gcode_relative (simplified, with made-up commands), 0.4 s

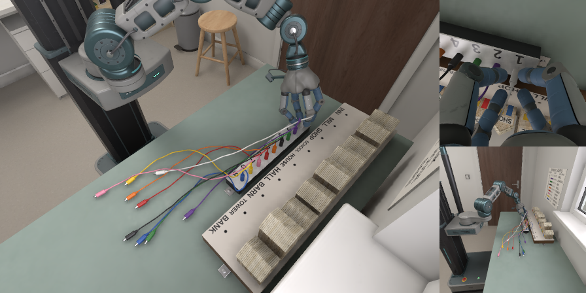R 641 287 807, 43 -19 -88, 59 79 13, 29, tips 0 -24 158, 24 0 158, 0 24 158, -25 0 158. Camera 841 -270 1404, -43 41 -80, 74 68 -5

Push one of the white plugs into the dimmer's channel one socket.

G91 G1 X-15.5 Y-0.7 Z32.9 A0.0 B0.0 C0.0 S28.5
M100 (ring) 1.8 0.0 -0.5
